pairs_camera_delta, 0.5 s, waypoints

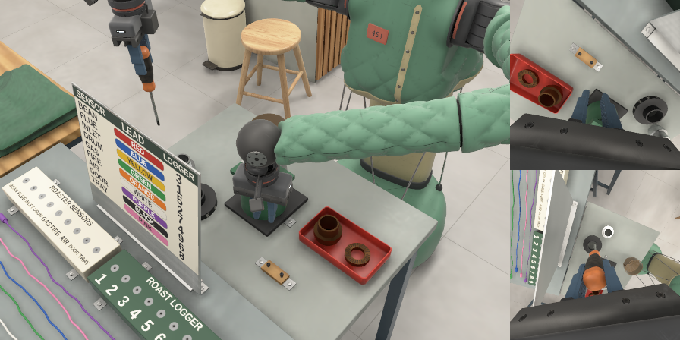R -227 -218 1032, 6 69 72, 17 -72 68, 29. L 20 94 1077, 5 68 73, -94 -22 28, 22. Camera 989, -5 -69 -72

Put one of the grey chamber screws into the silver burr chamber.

R: position x=+0 y=+0 z=-1 grip=-5 | L: position x=+6 y=+91 z=+29 rotation rx=+0.8 ry=+12.3 rz=+13.2
